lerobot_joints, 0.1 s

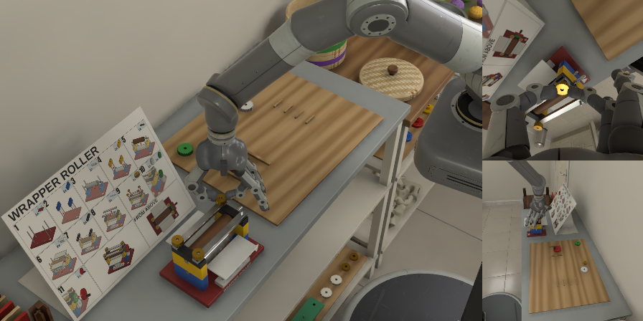R joints -51 47 -26 100 28 48 133, 537 322 143, -2 12 -99, -82 -57 -5, 17, tips 0 -21 158, 30 97 175, 0 18 160, -30 97 175. Torso joints 912. Base. Camera -48 1265 1397, 34 -61 -71, -88 -47 -2
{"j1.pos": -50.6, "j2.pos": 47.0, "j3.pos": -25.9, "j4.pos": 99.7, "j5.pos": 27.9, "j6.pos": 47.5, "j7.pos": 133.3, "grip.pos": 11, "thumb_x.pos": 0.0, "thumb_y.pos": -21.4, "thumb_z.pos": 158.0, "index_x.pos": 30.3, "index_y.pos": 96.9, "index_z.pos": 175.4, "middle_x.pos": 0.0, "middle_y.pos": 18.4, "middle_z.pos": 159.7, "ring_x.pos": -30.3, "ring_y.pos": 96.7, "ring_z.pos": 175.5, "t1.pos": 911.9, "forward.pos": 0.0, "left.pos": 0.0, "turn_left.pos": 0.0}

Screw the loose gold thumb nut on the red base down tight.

{"j1.pos": -54.9, "j2.pos": 48.9, "j3.pos": -31.4, "j4.pos": 99.6, "j5.pos": 32.9, "j6.pos": 50.0, "j7.pos": 155.3, "grip.pos": 1, "thumb_x.pos": 0.0, "thumb_y.pos": -13.2, "thumb_z.pos": 153.4, "index_x.pos": 30.3, "index_y.pos": 94.9, "index_z.pos": 176.4, "middle_x.pos": 0.0, "middle_y.pos": 6.7, "middle_z.pos": 154.6, "ring_x.pos": -30.3, "ring_y.pos": 94.7, "ring_z.pos": 176.5, "t1.pos": 911.7, "forward.pos": 0.0, "left.pos": 0.0, "turn_left.pos": 0.0}
